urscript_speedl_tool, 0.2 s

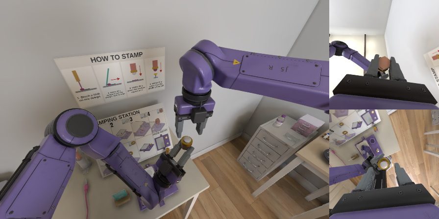R 78 296 265, 0 100 0, 98 0 18, 58. L 77 375 263, 59 -64 50, -64 2 77, 30. Base. Camera 1464, 0 62 78, 100 0 0

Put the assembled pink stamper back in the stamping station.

speedl(in_tool([0.001, -0.001, 0.068, 0.11, -0.05, 0.00]), a=5) # right
rq_move(98) # right
speedl(in_tool([0.000, 0.000, 0.000, 0.00, 0.00, 0.00]), a=5) # left
rq_move(181) # left
set_base([0.000, 0.000, 0.00])
